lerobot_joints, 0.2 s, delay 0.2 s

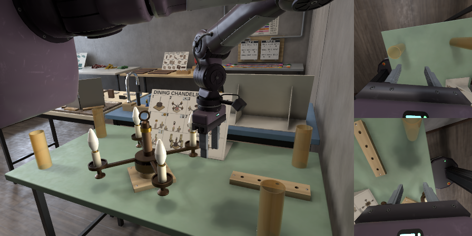R joints 105 73 -126 120 -69 -7 59, 366 -319 995, -1 0 -100, -97 24 1, 53. L joints 111 63 -124 89 -75 9 8, 487 414 1060, -1 0 -100, 96 -28 -1, 61. Torso joints 869. Base. Camera -231 -474 1308, 87 37 -33, 37 -93 -5
{"right_j1.pos": 105.1, "right_j2.pos": 72.6, "right_j3.pos": -126.3, "right_j4.pos": 120.1, "right_j5.pos": -68.8, "right_j6.pos": -6.8, "right_j7.pos": 58.7, "right_grip.pos": 48, "left_j1.pos": 111.0, "left_j2.pos": 63.3, "left_j3.pos": -123.8, "left_j4.pos": 88.9, "left_j5.pos": -75.5, "left_j6.pos": 9.4, "left_j7.pos": 7.7, "left_grip.pos": 56, "t1.pos": 868.9, "forward.pos": 0.0, "left.pos": 0.0, "turn_left.pos": 0.0}

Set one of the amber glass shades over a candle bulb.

{"right_j1.pos": 105.1, "right_j2.pos": 72.5, "right_j3.pos": -126.3, "right_j4.pos": 119.9, "right_j5.pos": -68.8, "right_j6.pos": -6.7, "right_j7.pos": 58.7, "right_grip.pos": 48, "left_j1.pos": 107.0, "left_j2.pos": 74.8, "left_j3.pos": -126.6, "left_j4.pos": 96.1, "left_j5.pos": -69.3, "left_j6.pos": 2.4, "left_j7.pos": 0.2, "left_grip.pos": 70, "t1.pos": 869.0, "forward.pos": -0.1, "left.pos": 0.0, "turn_left.pos": 0.0}
